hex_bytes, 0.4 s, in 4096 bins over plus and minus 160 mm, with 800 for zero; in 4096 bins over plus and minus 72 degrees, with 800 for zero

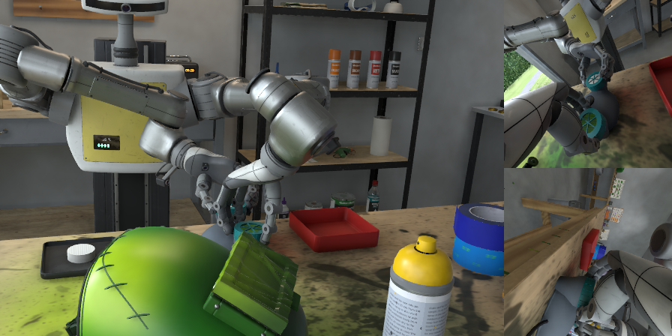R -25 369 983, 29 42 -86, 95 0 32, 54, tips 13 16 134, 25 86 135, 6 86 135, -11 82 131. L 17 362 862, 0 100 0, 74 0 -67, 52, tips 13 -17 134, 25 -84 135, 6 -85 135, -11 -80 131. Camera 433, 1 28 96, 100 -5 0

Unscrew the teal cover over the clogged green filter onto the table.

800800800800800800A218068217FC8057DE7F68027CF7F98017E48007FD7FD7FB7FC8054CEA617F783581B8057F58077FF8067FC801824800
